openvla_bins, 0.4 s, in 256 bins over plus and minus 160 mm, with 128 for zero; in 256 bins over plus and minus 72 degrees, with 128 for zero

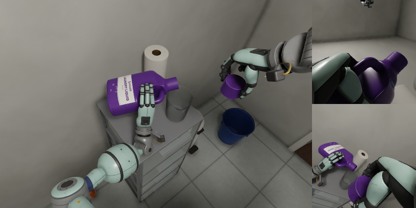R 210 -53 549, -6 59 81, -44 -74 51, 51, tips 16 11 125, 24 77 125, 6 76 126, -10 44 55. L -30 -46 818, -4 -87 49, -14 49 86, 82, tips 15 5 124, 20 -94 128, 4 -91 126, -13 -90 122. Camera 838, 6 -58 -81

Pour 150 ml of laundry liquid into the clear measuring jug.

128 128 128 128 128 128 97 128 128 128 128 128 128 128 128 128 128 128 128 129 128 127 128 126 130 179 128 128 128 128 128 128 128 128 128 128 129 128
